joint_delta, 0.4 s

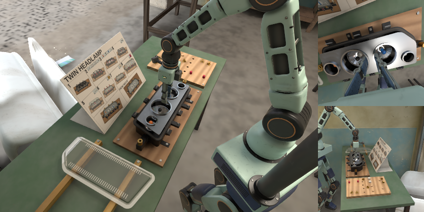R joints -19 26 1 114 -1 40 -13, 442 151 107, -1 0 -100, 56 -83 0, 26. Torso joints 392. Base. Camera -92 542 765, 56 -37 -74, -49 -87 6

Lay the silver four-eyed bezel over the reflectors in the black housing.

R499512498499497485503493
